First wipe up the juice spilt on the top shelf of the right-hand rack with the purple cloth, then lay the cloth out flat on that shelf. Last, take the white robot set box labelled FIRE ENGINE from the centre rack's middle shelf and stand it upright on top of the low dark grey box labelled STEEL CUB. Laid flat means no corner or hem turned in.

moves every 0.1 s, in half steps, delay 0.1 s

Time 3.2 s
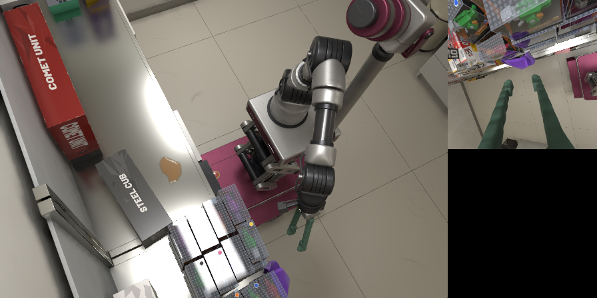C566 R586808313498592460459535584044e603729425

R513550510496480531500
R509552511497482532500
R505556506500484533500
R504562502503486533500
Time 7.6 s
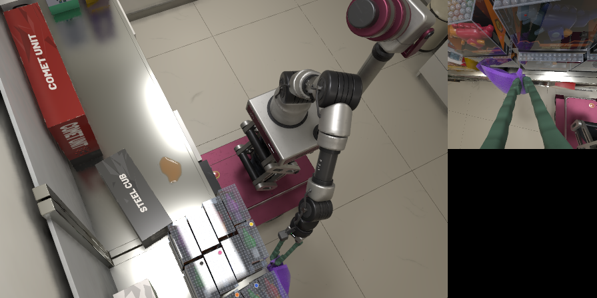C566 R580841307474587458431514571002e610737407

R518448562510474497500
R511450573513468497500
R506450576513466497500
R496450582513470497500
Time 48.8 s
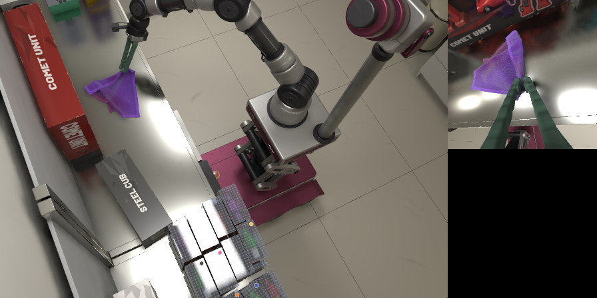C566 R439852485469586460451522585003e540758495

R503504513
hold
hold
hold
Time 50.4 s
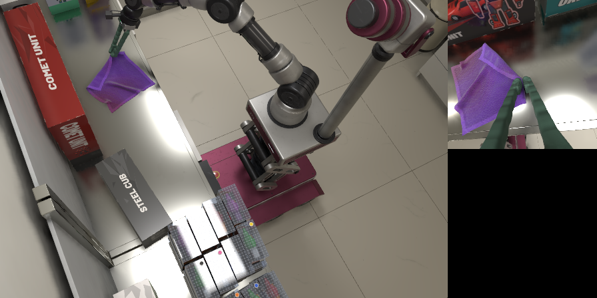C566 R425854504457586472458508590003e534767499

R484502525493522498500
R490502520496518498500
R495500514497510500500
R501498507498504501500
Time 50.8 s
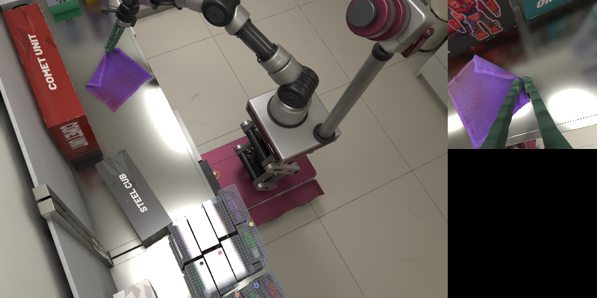C566 R422854508456586474470512594003e532770499

hold
hold
hold
hold
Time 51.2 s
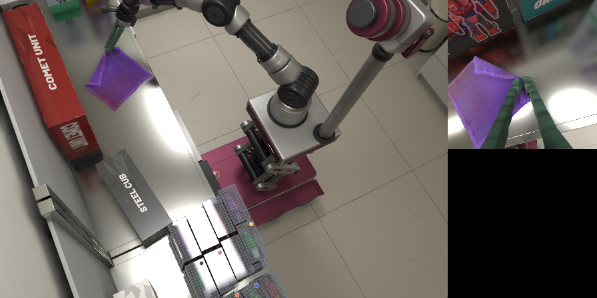C566 R421854509455586474470512595003e532770499

hold
hold
R503500500503492500500
R501502502507484502500
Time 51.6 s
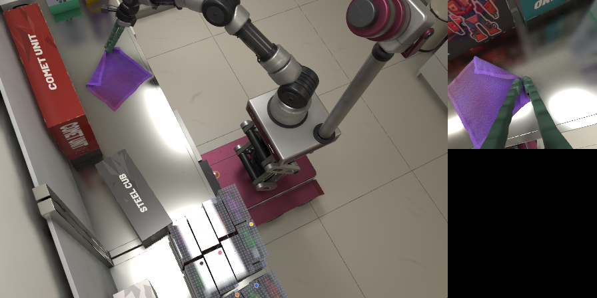C566 R421854509456586474468511594003e531770499

R500504503508478504500
R500504503509472505500
R498504501511468507500
R498504501511468507500
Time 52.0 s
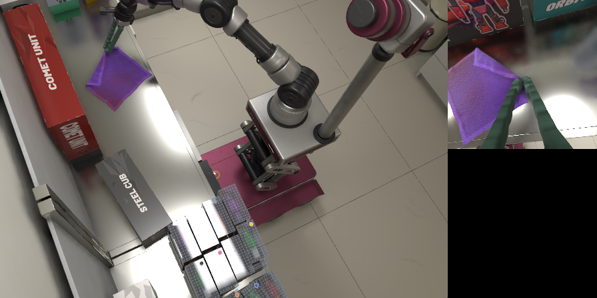C566 R420855509458586472449503586003e530775501

R500506503509472505500
R500504500508476507500
R503504500507480505500
R503500500505486503500
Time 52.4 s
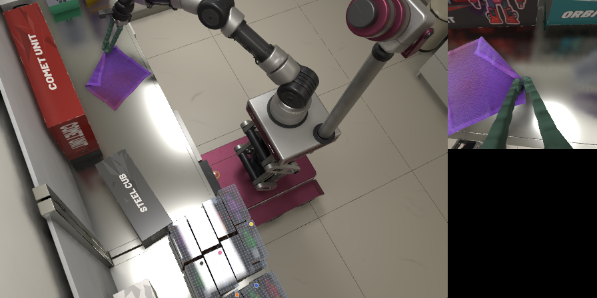C566 R419856509460587470434496575003e528779503

R503500500501492502500
hold
R506500501500500500500
hold
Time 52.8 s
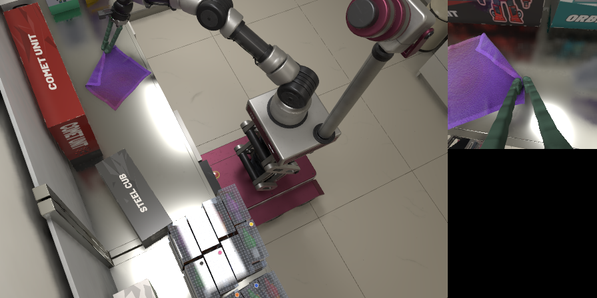C566 R419857509461587469431495573003e527780503

hold
R506498501
hold
hold
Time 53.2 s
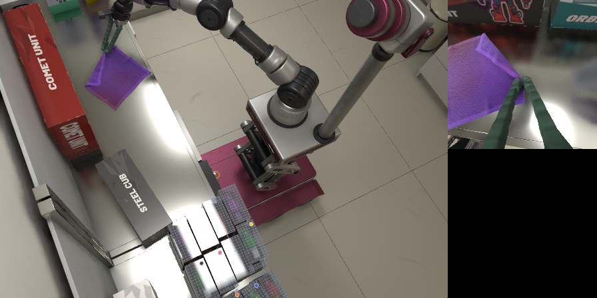C566 R419856509461587469431495573003e527780503

hold
R504498502500500500511
R502498503500500500522
R499500506
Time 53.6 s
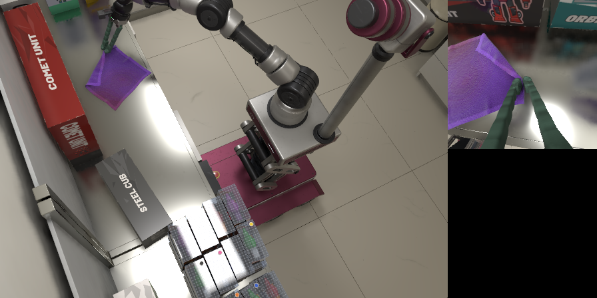C566 R418856509461587469431495573022e527781503

R497500510500500500509
R497498512
R497498512
R501498507
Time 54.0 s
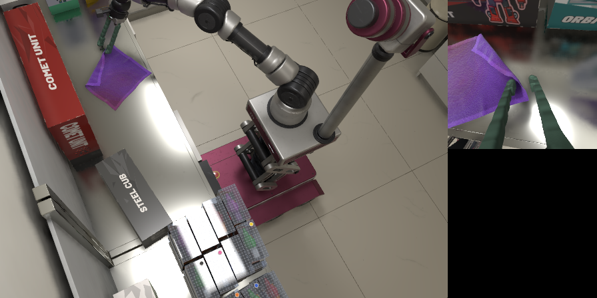C566 R416856512461587470431495573031e525785503

hold
hold
hold
R509476498498500501500
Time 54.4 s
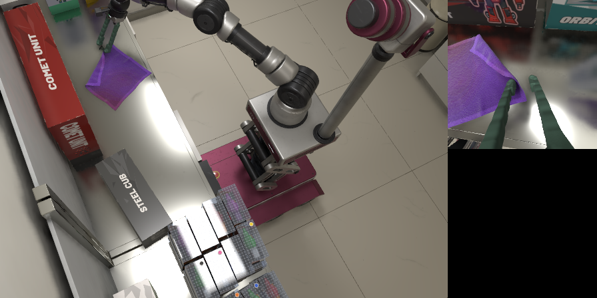C566 R416856512461587470431495573031e525786503

R510456490498498501500
R510458461495492504500
R513474429491484507500
R513486409487480510500
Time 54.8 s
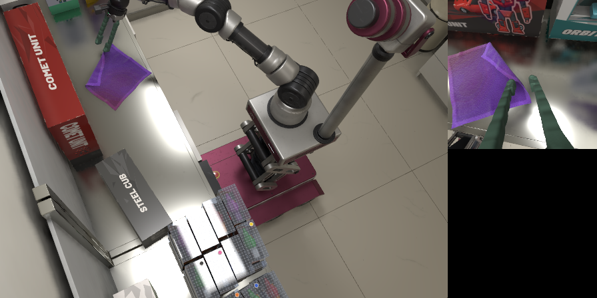C566 R417849504461585464427496568031e527780501

R512490399485476510497
R511494397485474510500
R510496399485476510500
R510500416487482510500
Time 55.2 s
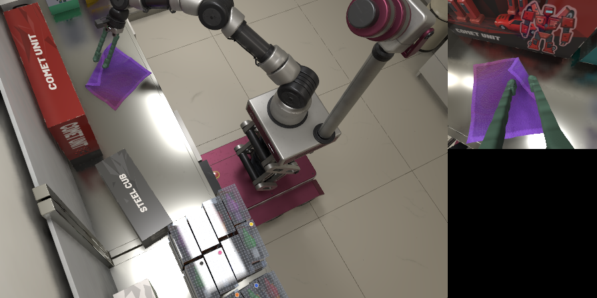C566 R418848482463578449416496555028e528776500

R511506436491486507500
R508516458494490502500
R505526471496496501500
R502530480
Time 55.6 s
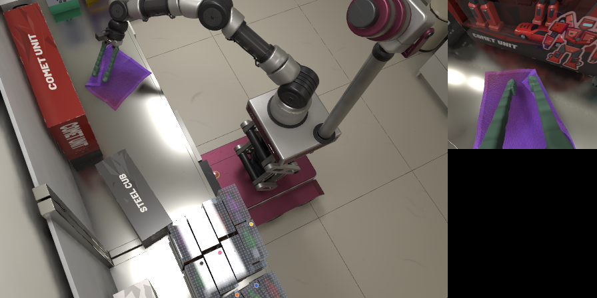C566 R418852471465574443413496549028e527777499

R505526486
R505514493
R504504499
hold
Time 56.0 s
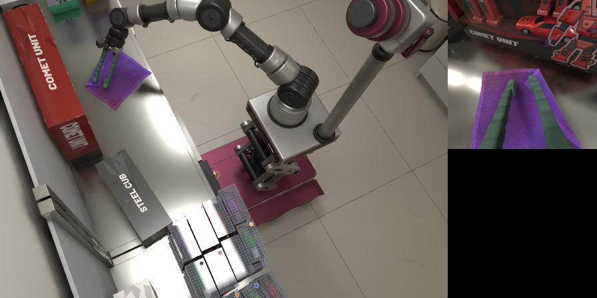C566 R418856469464574443413496549028e527778500

hold
hold
hold
R506504501500498500500
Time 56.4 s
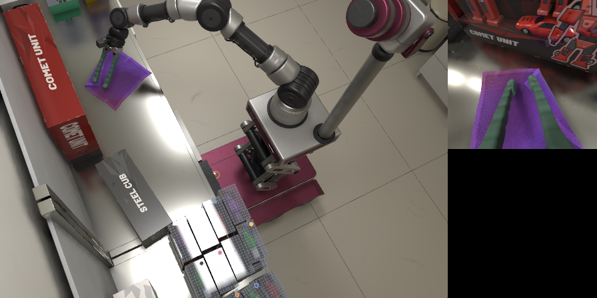C566 R418855469464574443413496549028e527778500

R507508499
R507508499
R507506499500500500500
hold
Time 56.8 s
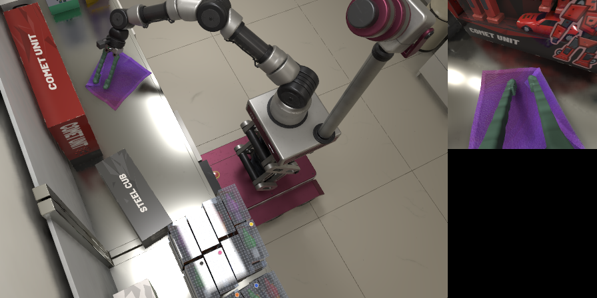C566 R419857468465574443412496548028e527779500

hold
R506504501500500497503
R504504502
R501506502499500498511
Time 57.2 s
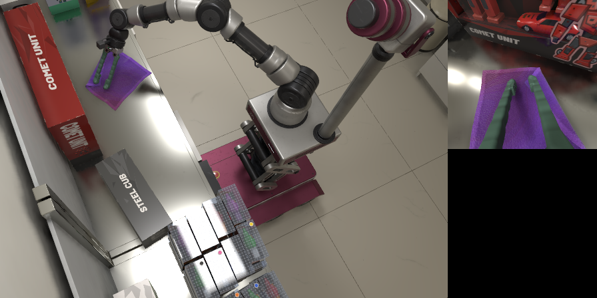C566 R419857468466574443412497548030e526779499

R500506503
R498506504499500498512
R495506507
R494506505499500498512
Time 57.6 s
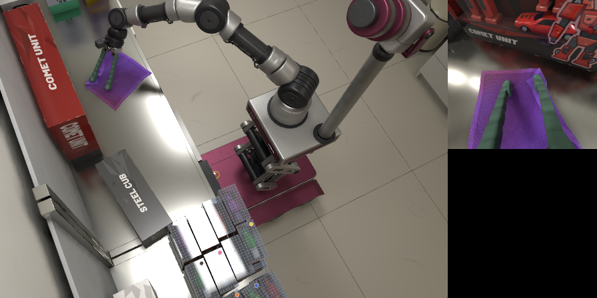C566 R417857469466574442412498548050e525781499

R493506508
R495506507502500499513
R493506508502500499500
R492506506500500500512
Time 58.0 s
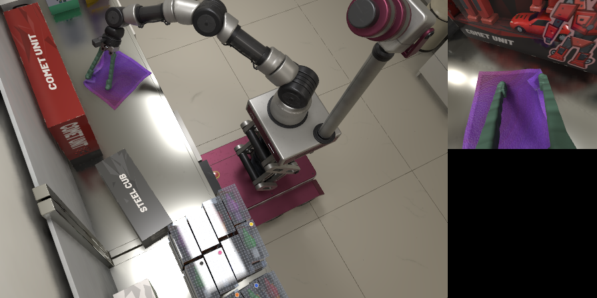C566 R415857470467574442412499548074e522785498

R492506506
R497506505499500498508
R497506505
R497504502500500500503
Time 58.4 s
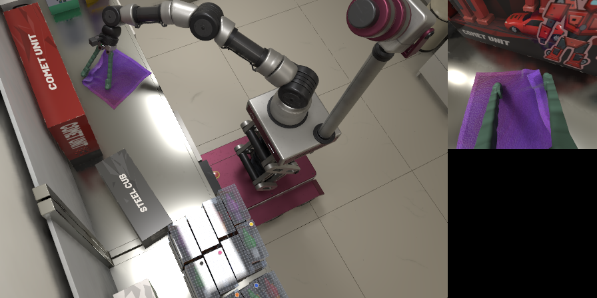C566 R412858471468574441412500548093e520790497

R500504503
hold
R504504502
hold
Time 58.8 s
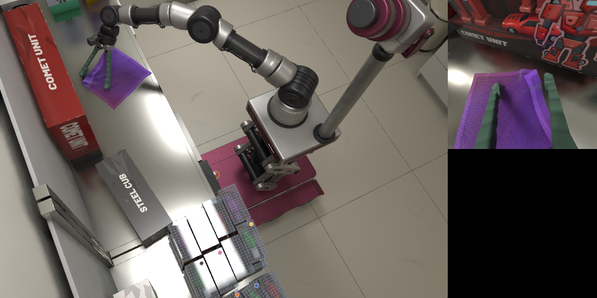C566 R411858472468574441412500548096e519792497

hold
R507494502501502502500
R505488506501506502500
R500490516501514502500
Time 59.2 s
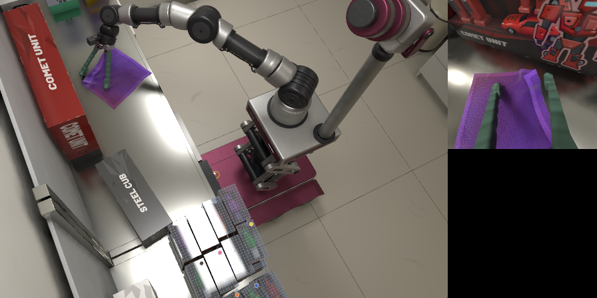C566 R411857472467575442413500549096e520790497

R494496522500522503500
R490498526500526503500
R487498528501530502500
R486498531500532500500
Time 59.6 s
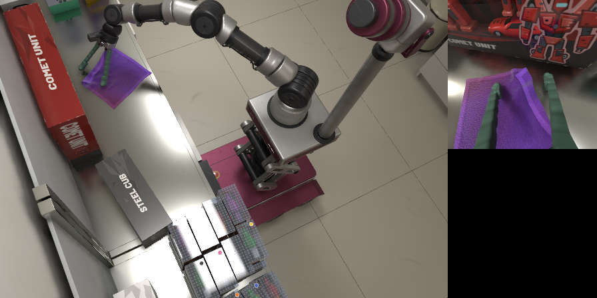C566 R408857477456574450424499565096e523784498

R488498530500532500500
R489500531501530502500
R490500526501528502500
R493500521500522500500
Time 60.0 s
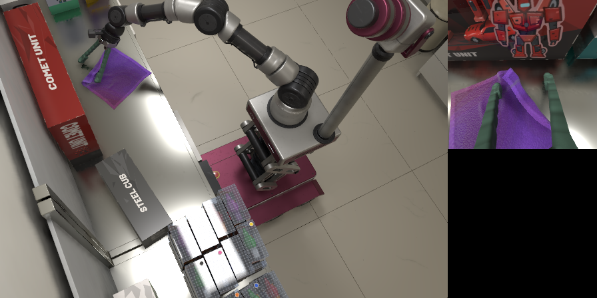C566 R404857483446574461440499580096e525780497

R497500515500514500500
R500500510
R504500505500502500500
R506500501
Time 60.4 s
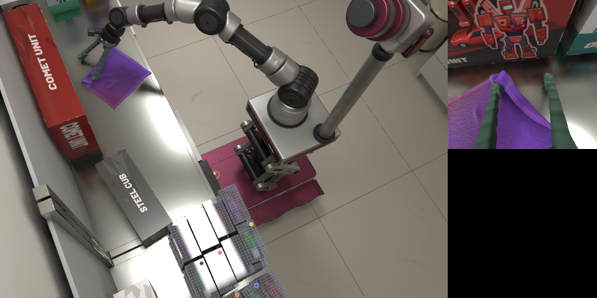C566 R403857485443574464445499584096e525779497

hold
hold
hold
R499498511498506501500
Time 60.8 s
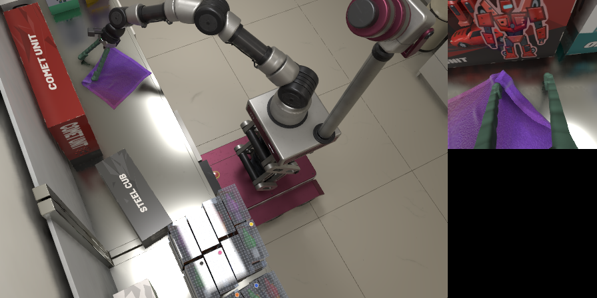C566 R403857485444574464445499584096e525779497

R490498520498510501500
R486498524500512500500
R484500525500512500500
R487498525500512500500
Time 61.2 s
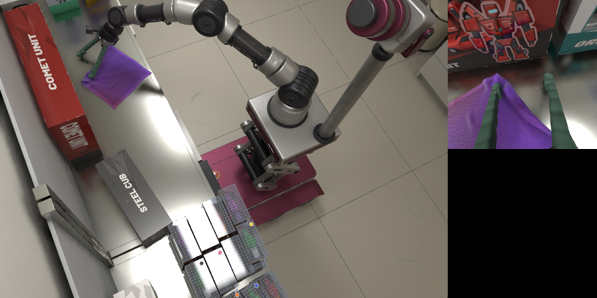C566 R399857490441574469452499588096e523781496

R488500527500512500500
R488500527500514500500
R488500524500514500500
R489496521501512502500
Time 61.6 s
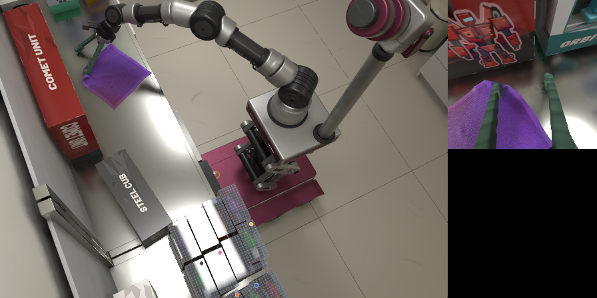C566 R395857495439575474461499592096e521784494

R492498519500512503500
R500500513
hold
R507498502
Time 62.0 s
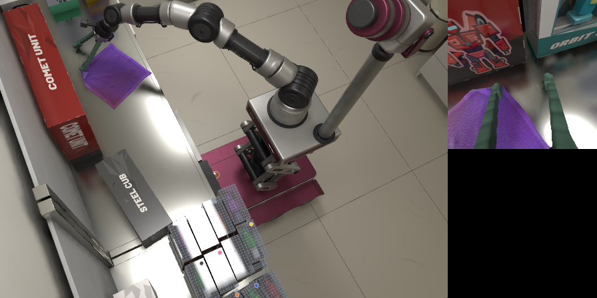C566 R393857498437574478466499594096e520785494

hold
hold
hold
hold
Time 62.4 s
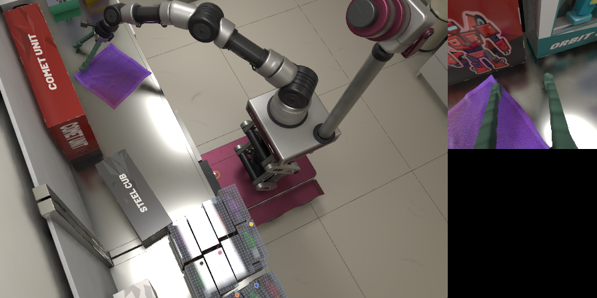C566 R393857497437574478466499594096e520785494

hold
hold
hold
hold
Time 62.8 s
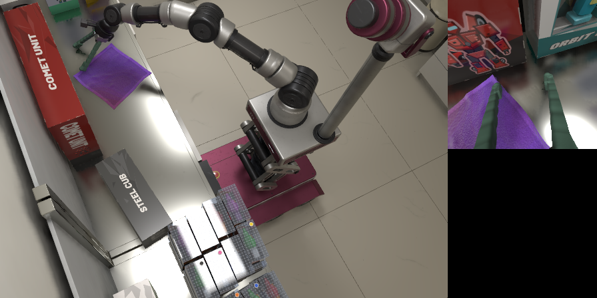C566 R393857497437574478466499594096e520785494

hold
hold
hold
R514476502
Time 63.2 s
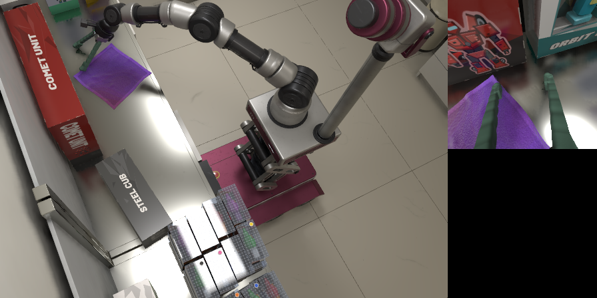C566 R393857497437574478466499594096e520785494

R523454497502500499500
R540446479503494495500
R552460457505488491500
R563472438507484487500
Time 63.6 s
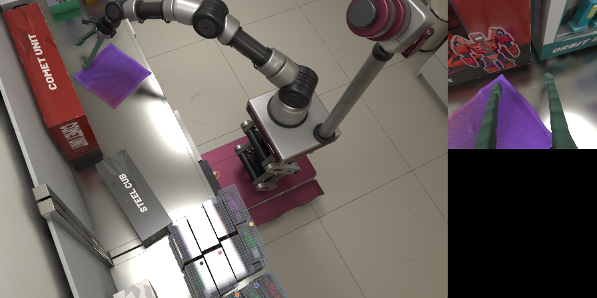C566 R400848492440577477462498592096e525774491

R575480426509484483500
R580484424509486483500
R582486426509488485500
R583488428506490485500
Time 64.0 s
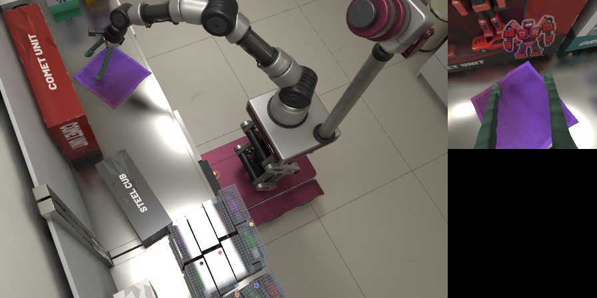C566 R416845476451584477452496588096e533759481

R587488429506490485500
R587488429506492485500
R585490431505494486500
R587490432505494486500
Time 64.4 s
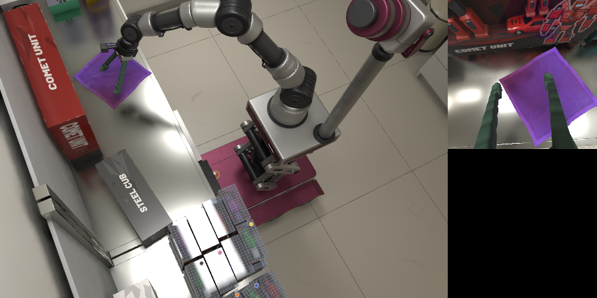C566 R434843460461589479447497585096e542747472

R588490434505494486500
R591492434504494489500
R589494435504494489500
R589494435504494489500
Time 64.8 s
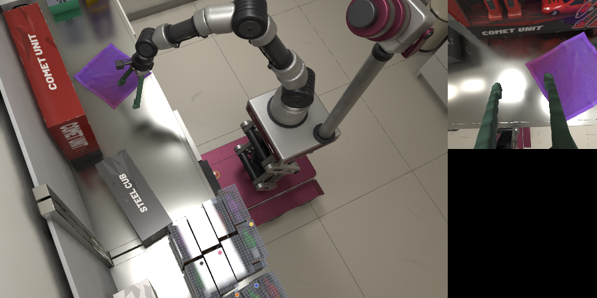C566 R452842445469593481443498582096e554738463

R589494435504494489500
R592494439503492490500
R592494439503492490500
R592496439502490493500
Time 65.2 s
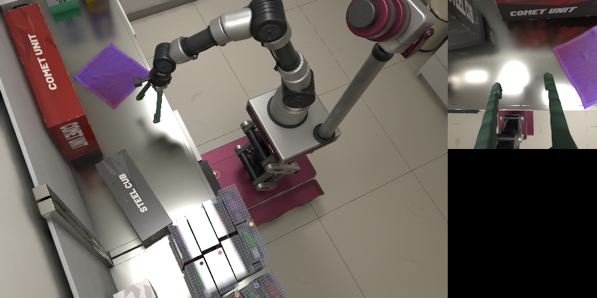C566 R471841431476595482439500579096e565732456

R592498439502490493500
R583498448502490493500
R571498457501490494500
R542498475500492497500
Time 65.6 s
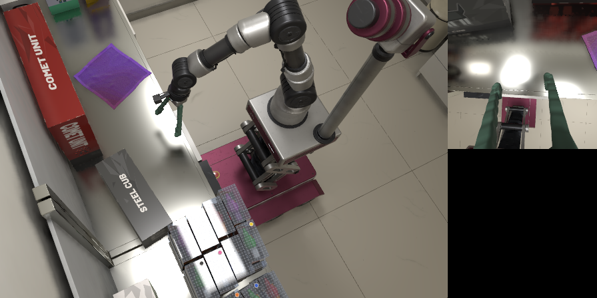C566 R489841419480596482434500575096e575728453

R515498493
hold
hold
hold
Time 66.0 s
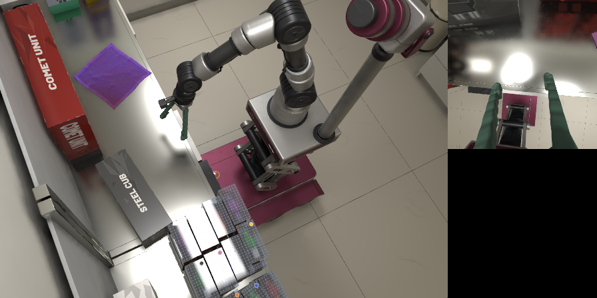C566 R490841418481597482432501574096e576728453

hold
R521500481
R542504460497498500500
R563506441497496500500
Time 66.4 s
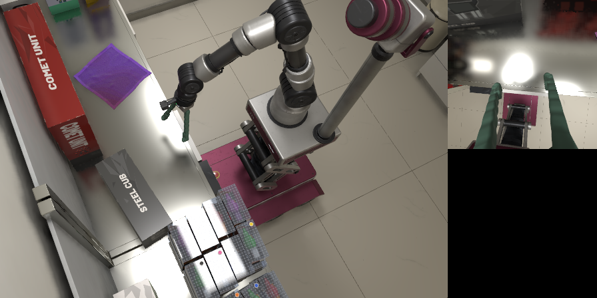C566 R494842414481596481432501573096e578727452

R574506432497494500500
R579508428496494498500
R584508429495494497500
R587510432495494497500
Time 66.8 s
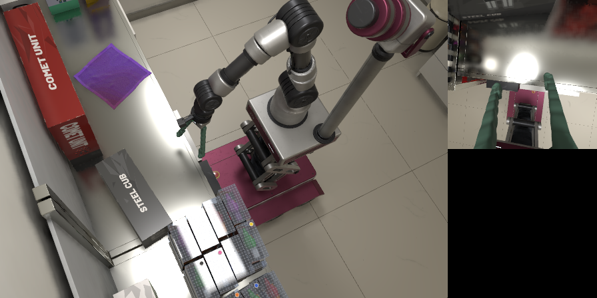C566 R511844398483596478429504571096e585726449

R585510436495496497500
R587510439495496497500
R591512441495494494500
R593514447494494492500
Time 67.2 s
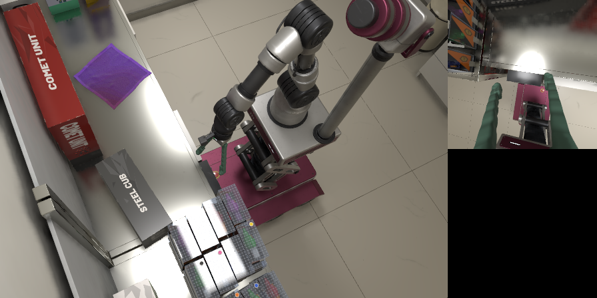C566 R529847384486596475427507568096e590725447

R595516449494496492500
R593518450495496491500
R596520450495496491500
R593526450493496491500
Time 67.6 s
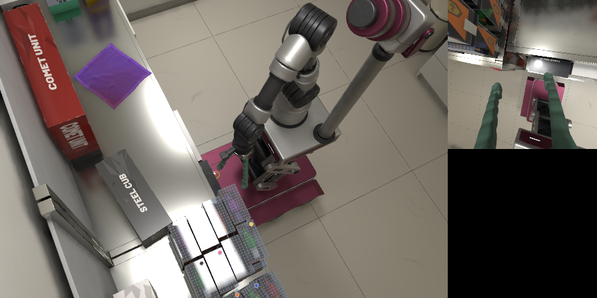C566 R549851373493595471426514565096e592725444

R591530447491496492500
R583534438489496493500
R573538431486498495500
R565542424482498496500
